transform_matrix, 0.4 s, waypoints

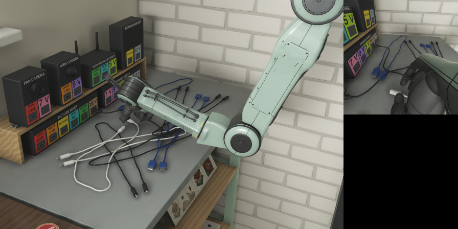R 640 -99 22, 51 -14 -85, -26 -96 0, 11, tips 23 35 129, 24 77 130, 8 53 89, -14 49 79. Base. Camera -47 1004 707, 39 -80 -46, -90 -45 2
matrix: 0.818 -0.264 0.511 0.640 -0.224 -0.964 -0.141 -0.099 0.530 0.001 -0.848 0.022; gripper: 0.011; thumb: 0.023 0.035 0.129; index: 0.024 0.077 0.130; middle: 0.008 0.053 0.089; ring: -0.014 0.049 0.079
base: 0.000 0.000 0.000

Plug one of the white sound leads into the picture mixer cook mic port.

matrix: 0.820 -0.248 0.516 0.646 -0.212 -0.969 -0.129 -0.103 0.532 -0.004 -0.847 -0.003; thumb: 0.023 0.034 0.129; index: 0.024 0.077 0.131; ring: -0.014 0.048 0.079
